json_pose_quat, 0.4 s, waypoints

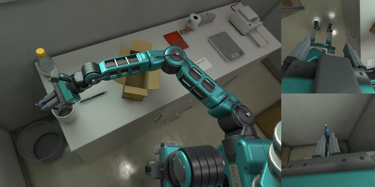R 712 -276 197, 76 39 -53, 50 -86 9, 11. L 344 -48 355, 0 0 -100, 0 -100 0, 94. Camera 489 -23 851, -17 -44 -88, -98 0 18
{"right": {"position": [0.712, -0.276, 0.197], "rotation": [0.089, -0.837, -0.249, -0.479], "gripper": 0.011}, "left": {"position": [0.344, -0.048, 0.355], "rotation": [0.001, 1.000, 0.001, 0.000], "gripper": 0.094}}

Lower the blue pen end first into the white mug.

{"right": {"position": [0.695, -0.292, 0.143], "rotation": [0.090, -0.837, -0.250, -0.479], "gripper": 0.000}}
